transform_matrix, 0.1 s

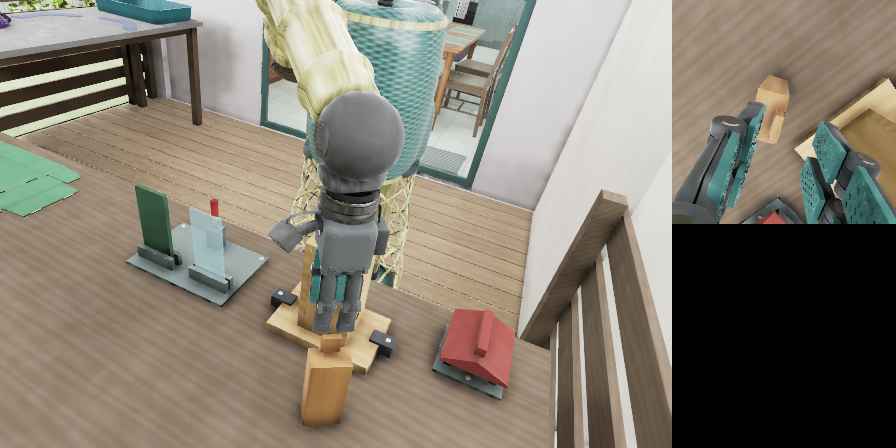R 905 57 1022, 0 0 -100, -95 -33 0, 40. Camera 1294 88 1413, -82 -9 -56, -19 97 12
matrix: 0.327 -0.945 0.003 0.905 -0.945 -0.327 0.000 0.057 0.001 -0.003 -1.000 1.022; gripper: 0.040

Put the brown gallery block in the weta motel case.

matrix: 0.319 -0.948 0.002 0.905 -0.948 -0.319 0.000 0.061 0.000 -0.002 -1.000 1.000; gripper: 0.027
